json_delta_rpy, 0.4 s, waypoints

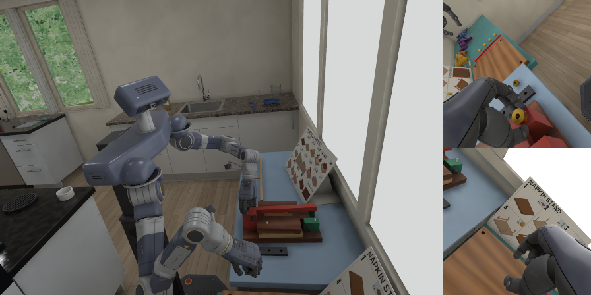R 414 -358 243, 0 0 -100, 99 17 0, 18, tips 15 24 125, 16 69 125, 7 44 74, -10 40 66, -22 39 59. L 380 36 139, 0 0 -100, 14 99 0, 25, tips 14 -28 124, 24 -68 126, 7 -68 125, -9 -41 58, -22 -41 52. Base. Camera 487 -847 887, -18 88 -43, 98 13 -13

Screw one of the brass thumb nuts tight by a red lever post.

{"right": {"position": {"x": 0.4, "y": -0.5, "z": -0.4}, "rotation": {"roll": 0.3, "pitch": 0.2, "yaw": 0.0}, "grip": 0.18, "thumb": {"thumb_x": 0.2, "thumb_y": -0.8, "thumb_z": 0.0}, "index": {"index_x": 0.0, "index_y": -0.2, "index_z": 0.0}, "middle": {"middle_x": 0.0, "middle_y": 0.1, "middle_z": 0.1}, "ring": {"ring_x": 0.0, "ring_y": -0.1, "ring_z": 0.0}, "little": {"little_x": 0.2, "little_y": 0.0, "little_z": 0.0}}, "left": {"position": {"x": -2.0, "y": -0.3, "z": 0.0}, "rotation": {"roll": 0.1, "pitch": 0.0, "yaw": 47.5}, "grip": 0.24, "thumb": {"thumb_x": 0.5, "thumb_y": -1.7, "thumb_z": 0.5}, "index": {"index_x": 0.0, "index_y": 3.1, "index_z": 0.0}, "middle": {"middle_x": -0.1, "middle_y": 0.8, "middle_z": -0.2}, "ring": {"ring_x": -0.5, "ring_y": 0.0, "ring_z": 4.0}, "little": {"little_x": 0.6, "little_y": 1.0, "little_z": 3.5}}, "base": {"forward": 0.0, "left": -0.1, "turn_left": 0.0}}
